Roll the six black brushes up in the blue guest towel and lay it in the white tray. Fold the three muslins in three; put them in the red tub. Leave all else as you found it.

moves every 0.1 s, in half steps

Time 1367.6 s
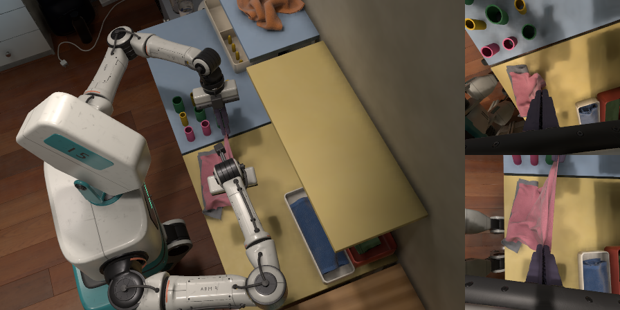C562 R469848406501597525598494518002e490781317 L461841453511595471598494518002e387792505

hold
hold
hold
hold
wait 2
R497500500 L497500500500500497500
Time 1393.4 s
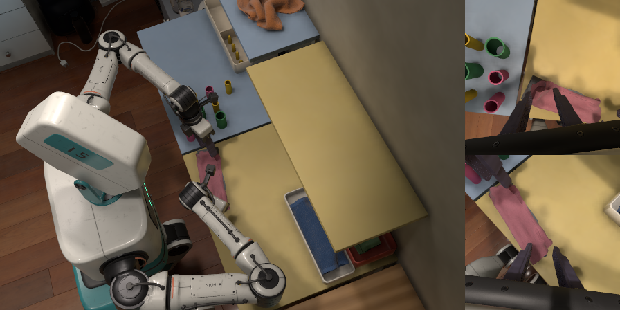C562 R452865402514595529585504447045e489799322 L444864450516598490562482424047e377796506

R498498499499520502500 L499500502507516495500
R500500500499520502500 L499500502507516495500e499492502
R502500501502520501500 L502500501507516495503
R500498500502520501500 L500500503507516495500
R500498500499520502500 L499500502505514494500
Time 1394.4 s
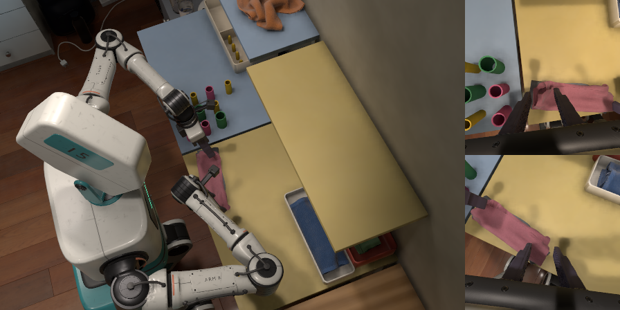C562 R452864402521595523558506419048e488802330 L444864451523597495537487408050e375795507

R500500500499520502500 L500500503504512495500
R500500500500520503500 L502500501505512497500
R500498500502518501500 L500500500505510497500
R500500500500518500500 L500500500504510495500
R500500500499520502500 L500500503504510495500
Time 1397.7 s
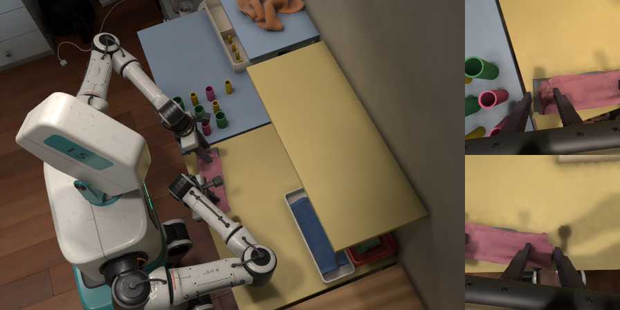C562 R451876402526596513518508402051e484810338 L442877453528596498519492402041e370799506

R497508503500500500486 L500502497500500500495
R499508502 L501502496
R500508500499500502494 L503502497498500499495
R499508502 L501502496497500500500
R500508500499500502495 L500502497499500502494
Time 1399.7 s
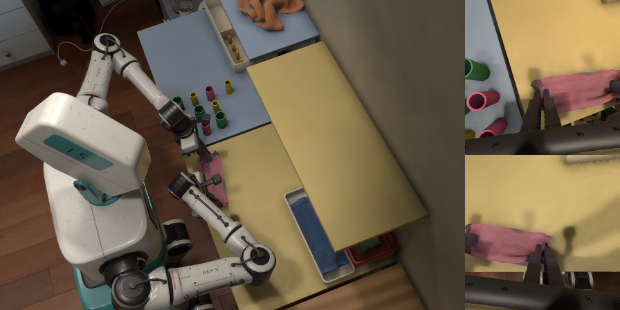C562 R450876406525595518518514403007e484810338 L443877449530595492518487403007e371799506

hold
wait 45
R500508500 L500502500
R501502498 L500498500
R503496500497500500500 L502492501502500501500
R503488500 L502484501
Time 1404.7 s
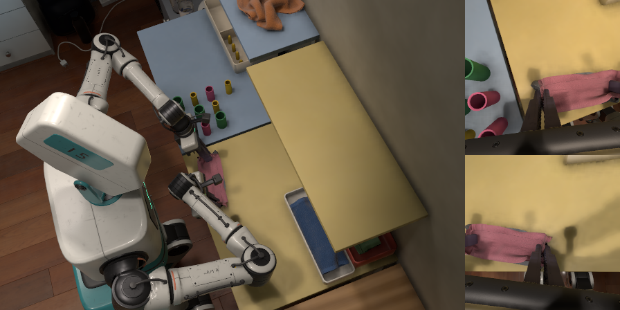C562 R450875406524595519518514403006e484810338 L443876449530595492518486403006e371799506

R504480498 L500480503
R504476498497500500490 L503476505503500500500
R504478498496500499500 L505476504504500501500
R505482497 L505480504504498501500
R504486495496502499500e502484507 L503486505
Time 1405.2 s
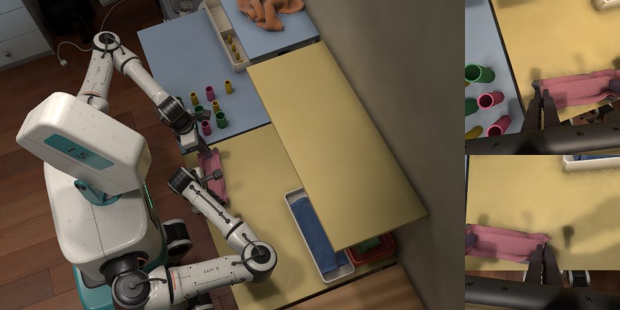C562 R451870406525595517519512403005e484807339 L443869449529596494518488402006e372797506

R503492497 L503490505503500500500
R503498497
R503500497
hold
hold
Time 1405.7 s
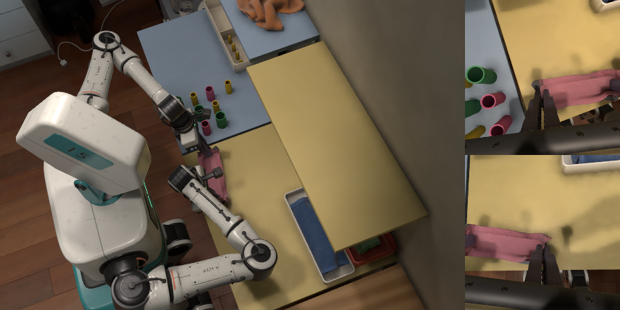C562 R452868406525596516518511402005e485806340 L444868449529596494517489402006e372797506

R500504497 L499504504
R498508496500500500500 L497508503500498500500
R497512497 L496512502
R497516497500500500500 L497516500498498499500
R496518499503500500500 L497520500
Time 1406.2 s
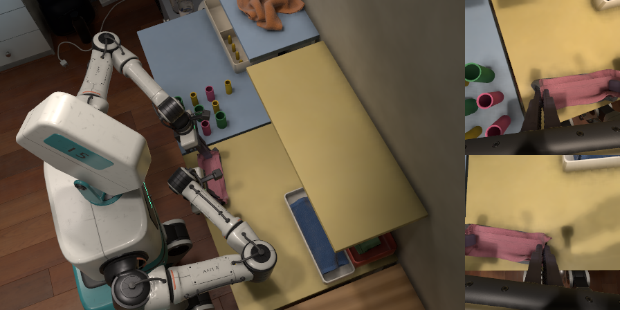C562 R451871407525595517519512403005e484807339 L443871449529595493518488402006e371797506

R497518497 L497522500497500500500
R497518497 L497522500
R498516499502502501500 L499520502
R498512499 L499516502500498500500
R500506497500500500510 L497510500
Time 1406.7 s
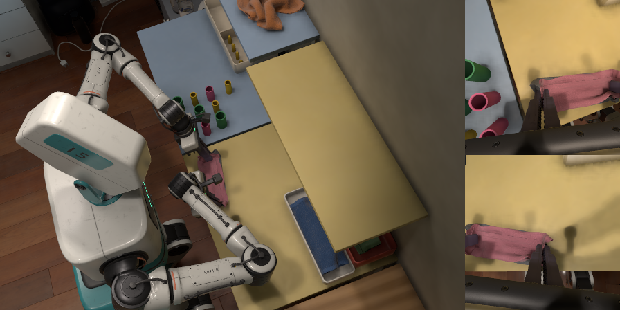C562 R450875406524595519518514403005e484810338 L443875449530595492518487403006e370799506

R501504498498500499508 L497508500
R503502497498500499515
R503500497497500500500 L498506499
R501498498497500500513
R501498498
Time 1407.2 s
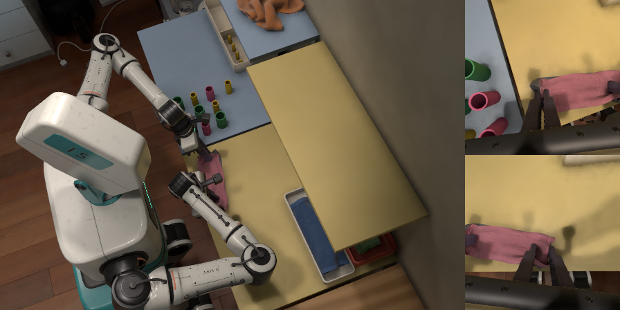C562 R451875406525595517518513402027e484809338 L443875449530595493518487403006e370799506

R501496498500500500509
R503496497498500499500
R503496497497500500507
R501496498
R503494500498500499504
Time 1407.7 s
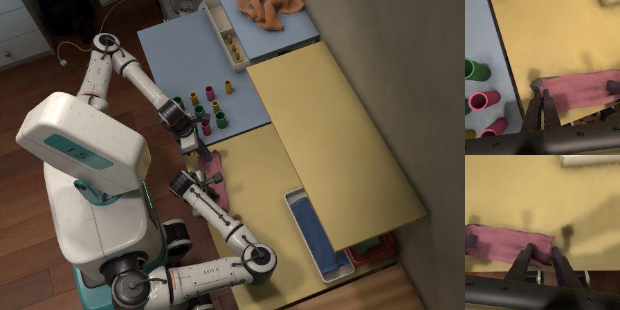C562 R451873405525596516518511402047e484809338 L443875449530595493518487403006e370799506

R501494498498500499500
R501496498
hold
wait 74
R500500503500500500504
R499502504500500500509
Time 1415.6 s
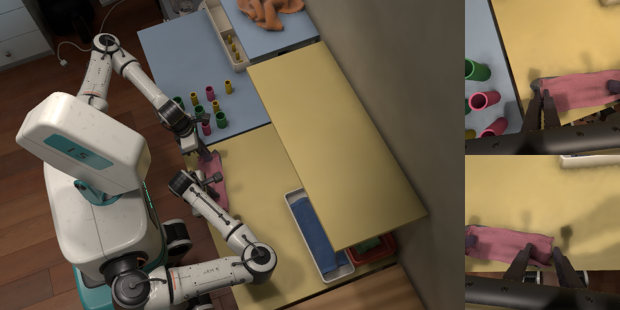C562 R451873405525596515518511402047e484808338 L443875449530595493518487403006e370799506

R499506504
R497510503
R497514503
R497516503
R500514503497500500500
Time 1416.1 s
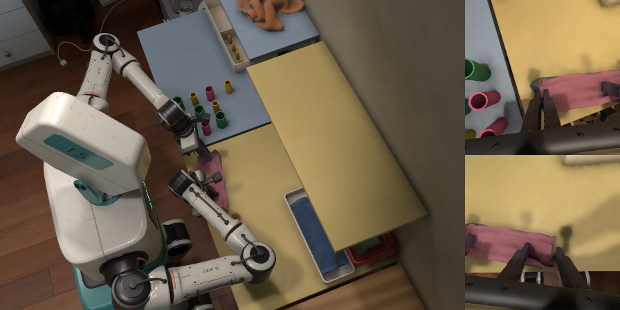C562 R451876406525596515518511402056e483810339 L443875449530595493518487403006e370799506

R500512500
hold
hold
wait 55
R499504502500500500495
R499504504503500500491
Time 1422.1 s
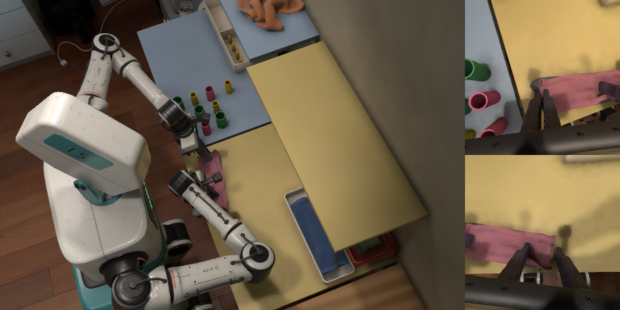C562 R451877406526596514518510402057e483810340 L443875449530595493518487403006e370799506

R499504504504500501500
R499506507504500501486
R498506509504500501500
R498506512506500502481
hold
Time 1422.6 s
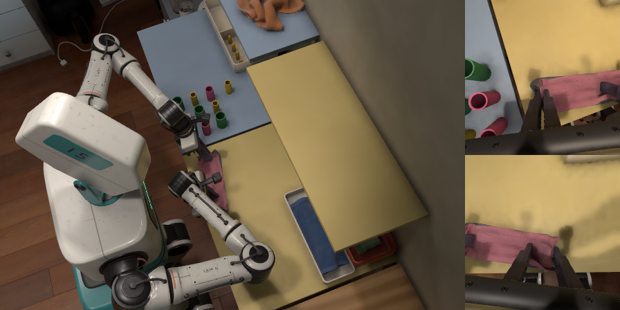C562 R450877407525595517518512402038e483811340 L443875449530595493518487403006e370799506

R500504506504500501495
hold
R499504504504500501495
R500506506
R499506504504500501496e503496497
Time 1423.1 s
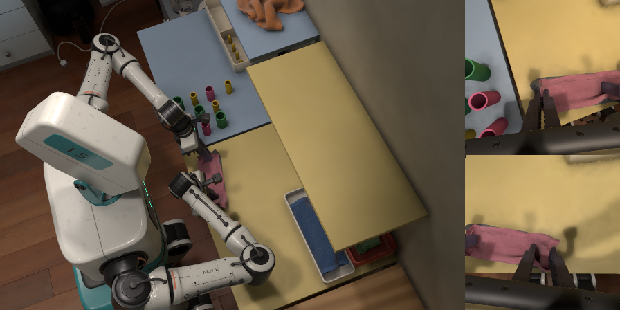C562 R450877408525595519518515403029e483811339 L443875449530595493518487403006e370799506

R500506506e503498497
R500506506504500501494
R499506507
R500506506503500503495
R499506507503500503500
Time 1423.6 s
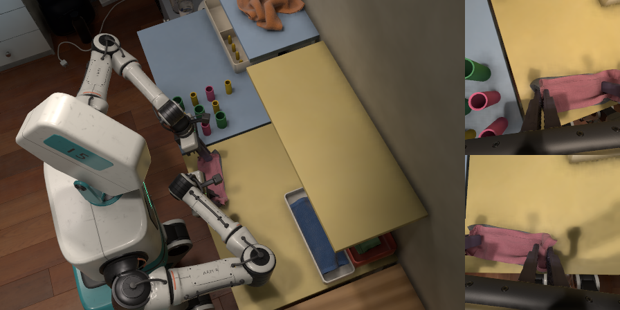C562 R450877409524595522518518403017e484811338 L443875449530595493518487403006e370799506

R499506504503500500495
R499506504503500500500
R499508504502500501494
R499508504502500501500
R499508504
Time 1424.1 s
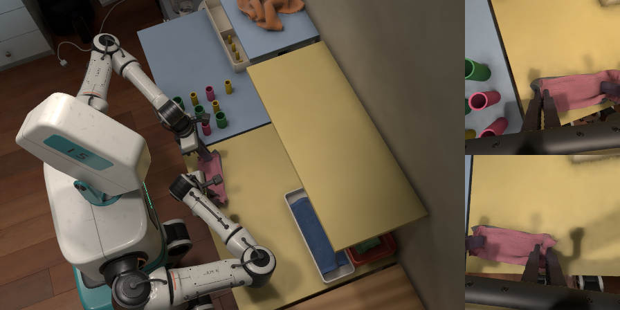C562 R450877410524594525518521404012e484811337 L443875449530595493518487403006e370799506

R499508504502500501500
R499508504502500501494
R499508504
R499510504499500502495
R499510502499500502495
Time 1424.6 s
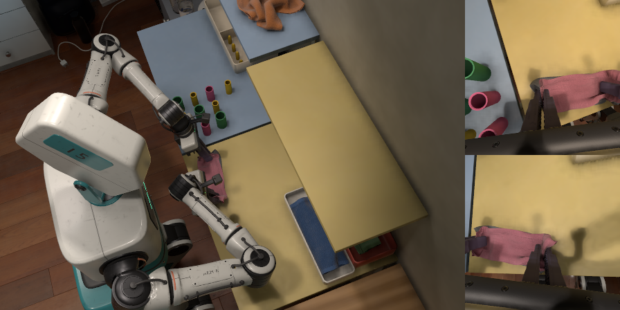C562 R450876411524594526518522404009e483812338 L443875449530595493518487403006e370799506

R500512500499500502495
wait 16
R500508500 L498502499
R500502500 L498498499
R498496499496500502500 L500492500
R500488497494500500500 L502486501
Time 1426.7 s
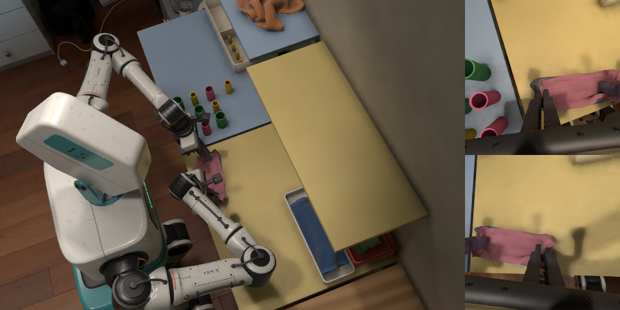C562 R450875411523594525518522404008e483811338 L443874449529595492518487403006e370799506

R503480497496500499500 L502482501e502488501
R503476500496500499500 L503480500e504486501
R504476501496500499500 L504480501
R504480501496500499500 L504484501502500501500
R503486500496500499500 L503486503503500500500
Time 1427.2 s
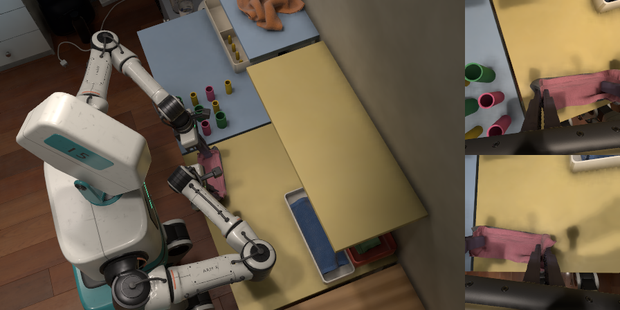C562 R450870411524595521518517403008e484808340 L444869449529595493518487403006e371796507

R503492500 L502492501
R500496500 L502496501
hold
hold
hold
R503498500497500500500 L503500500498500499500
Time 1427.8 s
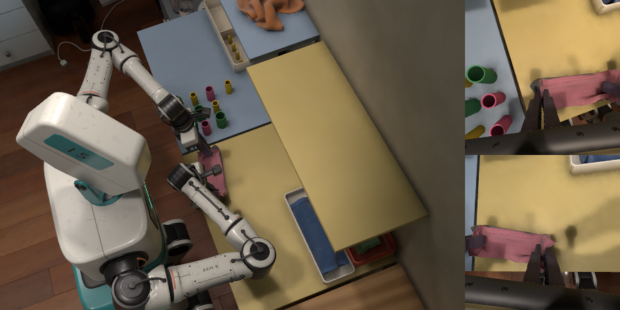C562 R451868411524595520518516403008e484807341 L444868449529595494518488402006e371796507

R506496500496500499500 L504498501497500497500
R508494499498500496500 L507494501497498497500
R514492499500500494500 L511490499498498496500
R520488498501500493500 L517486499501496493500
R524484499504500493500e508480491 L520484498502496491500
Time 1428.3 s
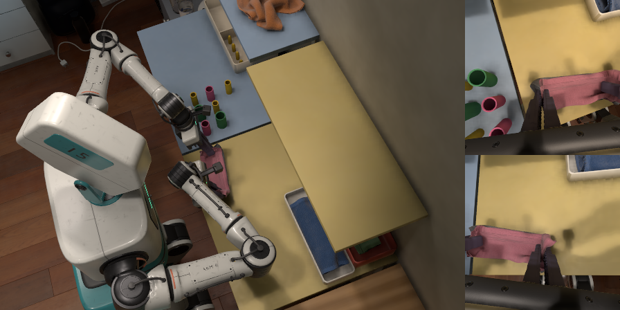C562 R454866411528594519519514403008e484805342 L446866449533594493519486403006e371796507

R528480498503498490500 L524482499501496490500
R531478497503498490500 L530478499501496490500
R537478497503500490500 L535478499500494487500
R544478495503500487500 L537478497502494486500
R548480496503498487500 L541480495503494487500
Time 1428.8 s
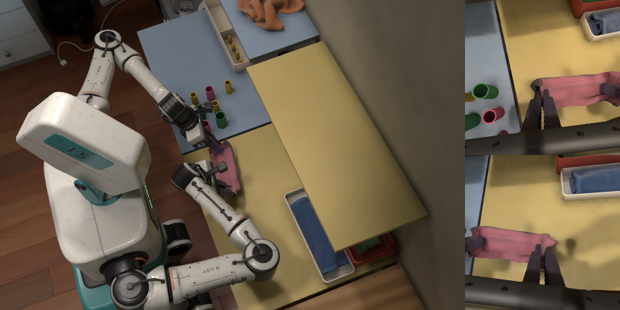C562 R463860411537590523521516404008e486800338 L455860448543590495522484404006e374796507

R554482496503498487500 L545480496503492487500
R556484495503498487500 L551482496503492487500
R562484495503498484500 L556484495504492485500
R568486495503498484500e511480462 L561486496504492485500
R572488493503498487500e509482458 L563488493503492484500
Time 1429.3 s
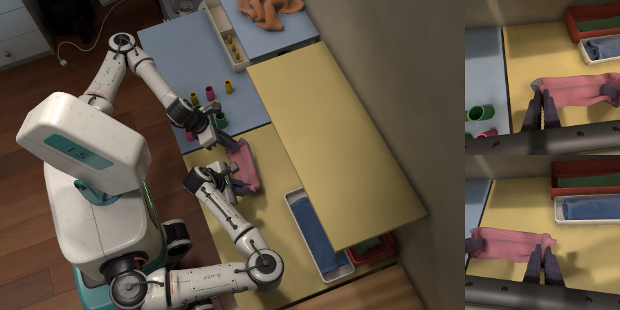C562 R477856410547584526525516405008e489795329 L468856447553585501526485405006e386799505

R573488491503498487500e508482457 L567488492503492484500
R577488489504496485500 L569490490504492485500
R577488487504496485500 L568490487505492488500
R576488481503498487500 L567490483505492488500
R575488477503498487500 L566486478504492485500
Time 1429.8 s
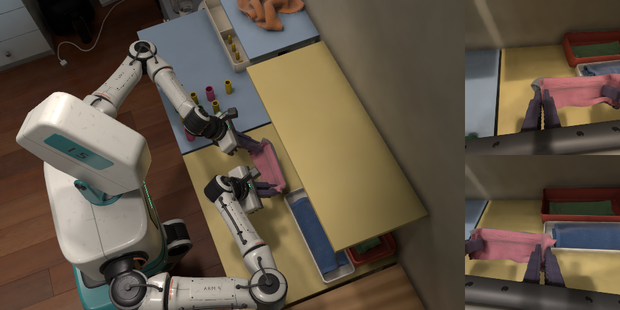C562 R500853407557576531531516406008e490792317 L488852443564577508530485406006e401803499

R573486470503498487500 L563486472504492485500
R571486463503498487500e495488441 L563488467505492488500
R571488460505498488500e492488438 L564488462503492490500
R569494459505498491500 L564492462505494491500
R569498459504500493500 L564498462504496493500
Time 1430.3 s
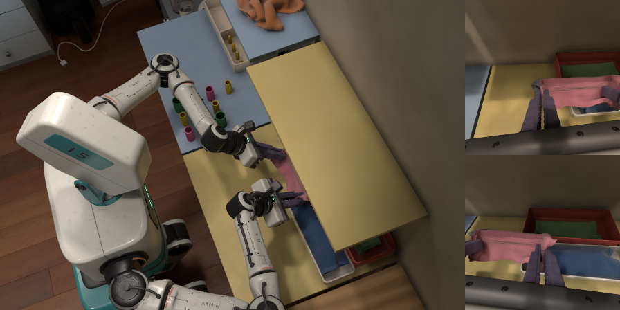C562 R519850398563568536535516408008e489790300 L506849434571569515534485407006e418806488

R568498458501502493500 L565500463502498494500
R566500459501502493500 L564500465502498494500
R565500461 L563500467502498494500
R561500462501502496500e489496467 L560500467502498494500
R560500467e491494474 L557500473
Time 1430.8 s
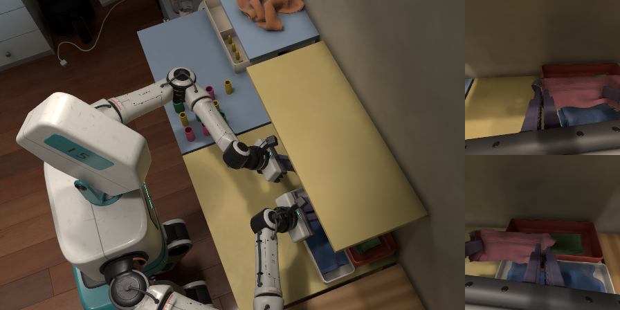C562 R535849388567565536535516408008e485791289 L522849425574565517535485407006e431807474

R558500468501502498500e493496484 L556500474
R556502471501502498500e495496488 L552502479
R552502476 L550504482
R548506480499500502500 L549506486
R547510482499500504500 L544508488499500502500
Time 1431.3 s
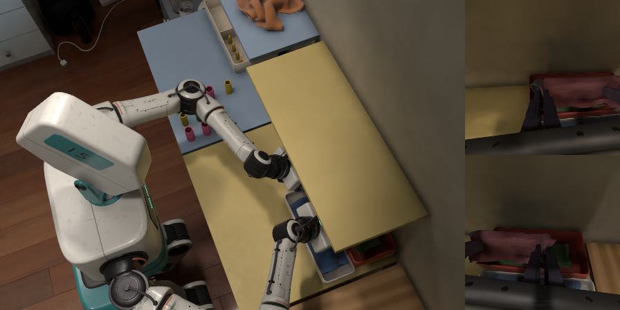C562 R551850381568564537535516408008e484789286 L537850417575564517535485408006e438806463

R541512485499500504500 L539512491499500504500
R536512489499500504500 L536512494499500504500
R532512490499500504500 L532512496499500504500
R528512492497500503500 L525512498499500504500
R524510494497502503500 L520510498499500504500
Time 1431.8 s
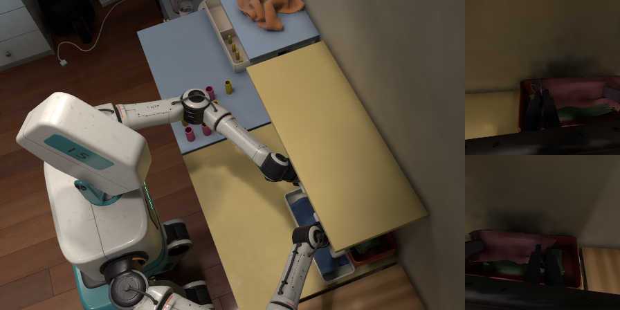C562 R560852378565567537535516408008e485789288 L546852414573567516534485407006e442805454

R518506494499502504500 L516506500
R511504496 L512504502499498502500
R507504498499500502500 L507504504499498502500
R504504498
hold
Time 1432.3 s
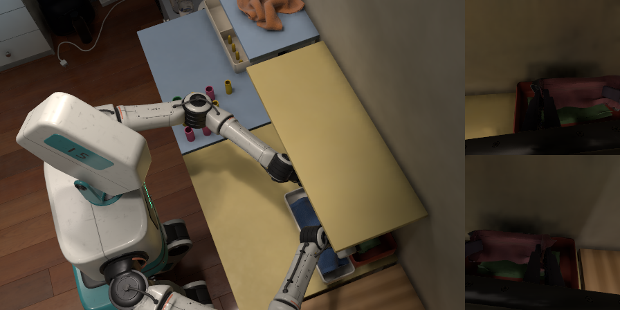C562 R563854378563569536535516408008e486789289 L550854414571569515534484407006e443805451

hold
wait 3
R500504497 L499504504
R500506497 L499506504
R501510498499500502500 L500508503500500503500
R501512498499500504500 L502512504
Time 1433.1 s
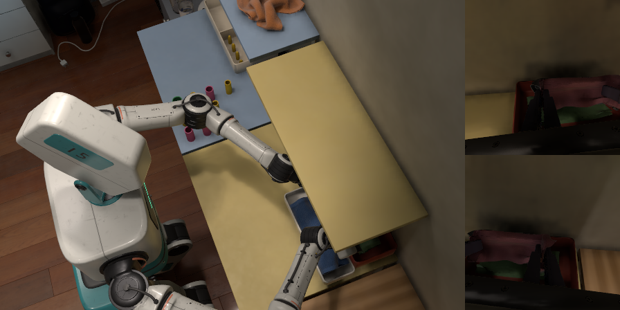C562 R564855377563569536535515408008e486790290 L550854413571569514534484407006e443805450

R501516498 L502516504499498504500
R501518498499500504500 L500520503498500506500
R501520498498500506500e505496512 L500520503498500506500
R501522498496500507500 L502522504498500506500
R501524498496500507500 L502524504498500509500
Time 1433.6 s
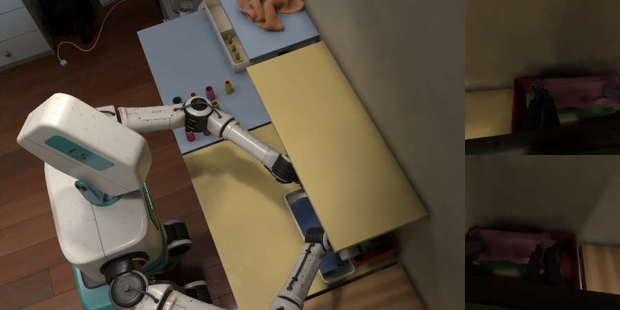C562 R564860377559573535535516408008e486790292 L551860413568573513534484407006e444806448

R501524498498500509500 L500524503498500509500
R501526498498500509500 L500526503498500509500
R500526500496498507500 L499526504496500507500
R500526500495498509500 L499524504495500509500
R500524500497500510500 L499524504497500510500
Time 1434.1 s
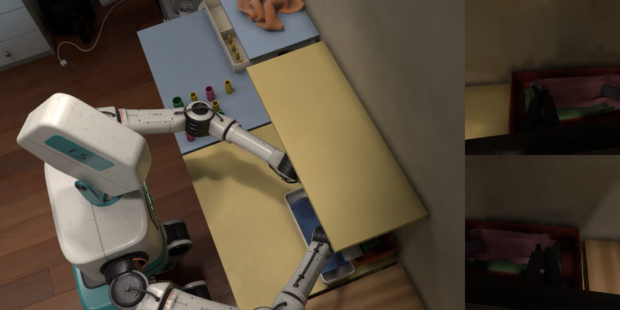C562 R564867377553578533535516408008e488791295 L551866413562578509535484408006e444807445

R501520498497500510500 L500522503497500510500
R501518498496498507500 L500520503498502509500
R500514500498498506500 L500516503499500507500
R500512500498500506500 L500514503498500506500
R500508500 L500508503499500504500
